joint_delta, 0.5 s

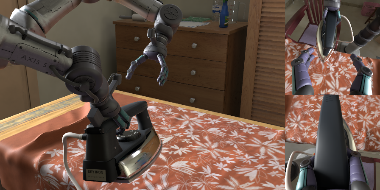R joints 117 -23 47 64 -5 -38 30, 318 193 194, -7 55 -83, 98 18 4, 6, tips 0 -13 93, 8 8 94, -8 1 93. L joints 163 51 -21 85 5 -78 -30, 286 335 259, 10 -74 -67, -99 -13 0, 70, tips 0 41 96, 8 -40 97, -8 -40 97. Torso joints 258. Camera 726 -293 484, -55 77 -33, 82 58 -1

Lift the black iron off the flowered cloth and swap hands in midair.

done
